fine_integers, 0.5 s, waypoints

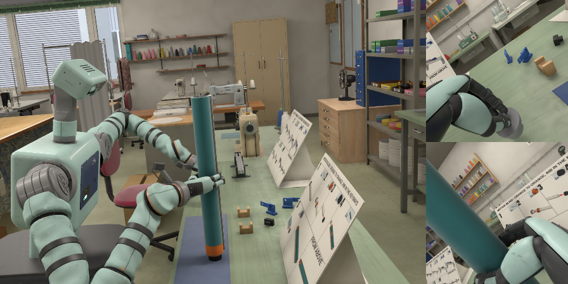R 466 -74 252, 19 98 -3, 98 -19 1, 43, tips 13 10 104, 17 65 105, 4 66 106. L 461 357 71, 18 -20 -96, -98 -11 -16, 3, tips 13 -31 104, 17 -47 105, 3 -47 105. Base. Camera 510 -1244 599, -2 98 -21, 100 0 -8
46600,-7431,25194,-13684,-11356,-13367,4341,1304,956,10441,1730,6533,10507,381,6581,10551,46127,35701,7054,22759,-20768,4212,328,1288,-3094,10447,1716,-4690,10547,292,-4674,10458,0,0,0

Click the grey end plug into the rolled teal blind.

46592,-7434,25164,-13682,-11330,-13356,2880,1457,3560,9939,1683,4853,10199,392,5589,10291,45828,25972,7101,15370,-25783,3874,0,1434,-4607,9929,1661,-3680,10149,346,-4202,10218,-1,-22,-1
